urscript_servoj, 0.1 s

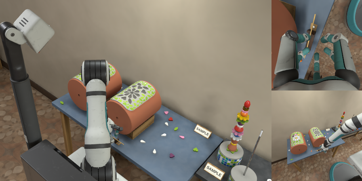R joints -47 37 118 -38 18 -61, 433 327 58, 26 -1 -97, -78 59 -21, 53, tips 0 -41 145, 30 -10 144, 18 25 144, -19 25 144, -30 -10 144. Torso joints 649. Base. Camera -403 -521 1298, 62 50 -61, 65 -76 4
servoj([-0.8159, 0.6490, 2.0619, -0.6643, 0.3175, -1.0657])
rq_move(170)
set_thumb([0.000, -0.041, 0.145])
set_index([0.030, -0.010, 0.144])
set_middle([0.018, 0.025, 0.144])
set_ring([-0.019, 0.025, 0.144])
set_little([-0.030, -0.010, 0.144])
set_torso([0.649])
set_base([0.000, 0.000, 0.0000])

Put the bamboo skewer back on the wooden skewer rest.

servoj([-0.8092, 0.6495, 2.0688, -0.7126, 0.3063, -1.3681])
rq_move(159)
set_thumb([0.000, -0.041, 0.146])
set_index([0.036, -0.012, 0.146])
set_middle([0.022, 0.031, 0.146])
set_ring([-0.022, 0.031, 0.146])
set_little([-0.036, -0.011, 0.146])
set_base([0.000, 0.000, -0.0001])
